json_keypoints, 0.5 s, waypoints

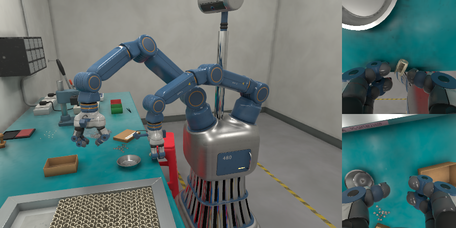R 269 -650 121, 11 -5 -99, -26 -97 2, 27, tips 0 -26 108, 15 24 110, -15 24 109. L 220 -404 14, 0 0 -100, -100 -3 0, 23, tips 0 24 107, 15 -22 109, -15 -22 109. Camera 1087 -560 486, -92 24 -32, 25 97 -1
{"right": {"points": [255.6, -643.5, 240.3, 275.2, -627.2, 120.8, 263.0, -672.2, 121.8], "thumb": [0.0, -25.5, 107.7], "index": [15.5, 23.6, 109.5], "middle": [-15.4, 23.8, 109.5]}, "left": {"points": [219.5, -404.5, 133.6, 197.8, -405.1, 13.6, 241.2, -403.8, 13.6], "thumb": [0.0, 23.8, 107.3], "index": [15.3, -22.3, 109.4], "middle": [-15.3, -22.0, 109.1]}}

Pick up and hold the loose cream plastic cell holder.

{"right": {"points": [255.9, -643.7, 240.1, 275.4, -627.4, 120.5, 263.2, -672.4, 121.5], "thumb": [0.0, -25.8, 108.4], "index": [15.5, 23.7, 109.8], "middle": [-15.4, 23.9, 109.4]}, "left": {"points": [219.8, -404.7, 131.6, 203.1, -404.9, 11.6, 236.7, -404.1, 11.6], "thumb": [0.0, 19.7, 108.2], "index": [15.3, -17.3, 109.4], "middle": [-15.3, -17.0, 109.1]}}
